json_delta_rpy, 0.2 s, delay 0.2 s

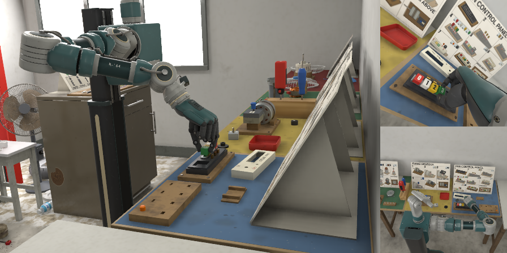R 451 -357 59, 1 1 -100, 100 -1 1, 7, tips 15 32 124, 16 62 125, 6 45 63, -10 43 56, -22 42 51. Camera 824 -1332 383, -38 89 -24, 92 38 -6

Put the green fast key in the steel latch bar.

{"arm": {"grip": 0.00, "thumb": {"thumb_x": -0.3, "thumb_y": -4.4, "thumb_z": 1.2}, "index": {"index_x": -1.0, "index_y": 4.2, "index_z": 1.3}}}
